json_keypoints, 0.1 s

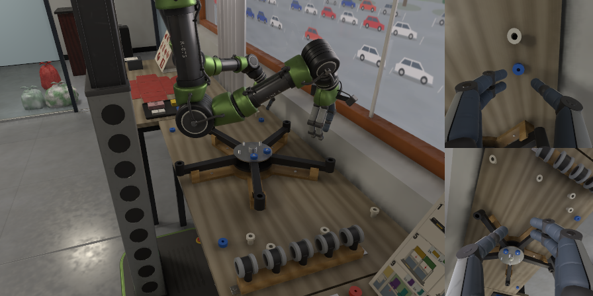R 450 -298 292, 0 0 -100, -86 -51 0, 37, tips 0 -27 145, 12 27 147, -12 26 147. L 569 371 80, 0 0 -100, 96 -27 0, 40, tips 0 29 145, 12 -27 147, -12 -28 147. Base. Camera -85 -1026 740, 26 83 -50, 95 -32 -3
{"right": {"points": [450.1, -298.5, 411.8, 473.9, -283.8, 291.8, 425.2, -312.6, 291.9], "thumb": [0.0, -27.0, 145.5], "index": [11.5, 26.9, 146.6], "middle": [-11.5, 26.4, 146.7]}, "left": {"points": [569.0, 371.8, 199.7, 597.9, 363.2, 79.8, 540.7, 379.4, 79.6], "thumb": [0.0, 28.8, 145.5], "index": [11.5, -27.5, 146.8], "middle": [-11.5, -28.2, 146.7]}, "base": [0.0, 0.0, 0.000]}

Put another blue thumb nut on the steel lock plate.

{"right": {"points": [450.3, -298.5, 411.7, 474.1, -283.8, 291.7, 425.3, -312.7, 291.8], "thumb": [0.0, -27.5, 145.5], "index": [11.5, 27.2, 146.5], "middle": [-11.5, 26.1, 147.0]}, "left": {"points": [568.7, 371.3, 195.4, 597.8, 362.8, 75.5, 540.4, 379.0, 75.2], "thumb": [0.0, 29.0, 145.5], "index": [11.5, -27.8, 146.8]}, "base": [0.0, 0.2, 0.000]}
